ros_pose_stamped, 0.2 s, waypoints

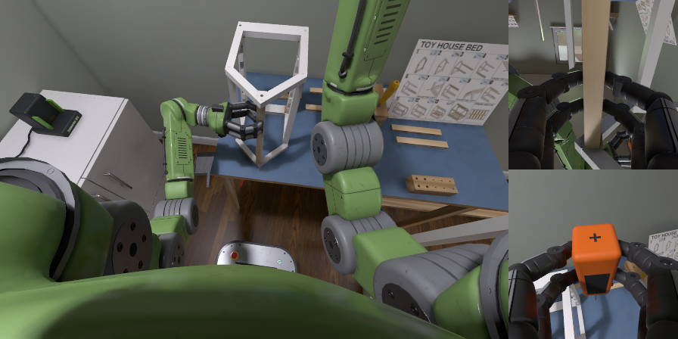R 651 -137 585, 87 -19 -46, -22 -98 0, 34, tips 19 -24 144, 18 27 146, -18 28 146, -18 -23 144. L 479 43 255, -1 -100 0, 100 -1 0, 14, tips 19 15 145, 18 -15 145, -18 -15 145, -18 15 145. Base. Camera 96 9 731, 43 6 -90, 13 -99 0
right_pose: {position: {x: 0.6515, y: -0.1368, z: 0.5846}, orientation: {x: 0.849, y: -0.093, z: 0.517, w: 0.057}}
right_gripper: {position: 0.0345}
right_thumb: {thumb_x: 0.0188, thumb_y: -0.0236, thumb_z: 0.1442}
right_index: {index_x: 0.0184, index_y: 0.0269, index_z: 0.1461}
right_middle: {middle_x: -0.0184, middle_y: 0.0280, middle_z: 0.1460}
right_ring: {ring_x: -0.0184, ring_y: -0.0225, ring_z: 0.1439}
left_pose: {position: {x: 0.4794, y: 0.0428, z: 0.2546}, orientation: {x: 0.504, y: 0.497, z: -0.502, w: 0.498}}
left_gripper: {position: 0.0145}
left_thumb: {thumb_x: 0.0191, thumb_y: 0.0154, thumb_z: 0.1446}
left_index: {index_x: 0.0184, index_y: -0.0151, index_z: 0.1452}
left_middle: {middle_x: -0.0184, middle_y: -0.0150, middle_z: 0.1451}
left_ring: {ring_x: -0.0184, ring_y: 0.0155, ring_z: 0.1446}
base: {forward: 0.0000, left: 0.0000, turn_left: 0.000}

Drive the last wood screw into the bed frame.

right_pose: {position: {x: 0.6289, y: -0.1949, z: 0.5663}, orientation: {x: 0.850, y: -0.105, z: 0.512, w: 0.067}}
right_gripper: {position: 0.0200}
right_thumb: {thumb_x: 0.0187, thumb_y: 0.0131, thumb_z: 0.1242}
right_index: {index_x: 0.0184, index_y: -0.0270, index_z: 0.1106}
right_middle: {middle_x: -0.0184, middle_y: -0.0260, middle_z: 0.1110}
right_ring: {ring_x: -0.0184, ring_y: 0.0265, ring_z: 0.1114}
left_pose: {position: {x: 0.4790, y: 0.0421, z: 0.2550}, orientation: {x: 0.504, y: 0.497, z: -0.502, w: 0.496}}
left_gripper: {position: 0.0000}
left_thumb: {thumb_x: 0.0189, thumb_y: -0.0189, thumb_z: 0.1234}
left_index: {index_x: 0.0174, index_y: 0.0343, index_z: 0.1025}
left_middle: {middle_x: -0.0184, middle_y: 0.0348, middle_z: 0.1013}
left_ring: {ring_x: -0.0194, ring_y: -0.0320, ring_z: 0.1094}
base: {forward: 0.0001, left: 0.0002, turn_left: 0.000}
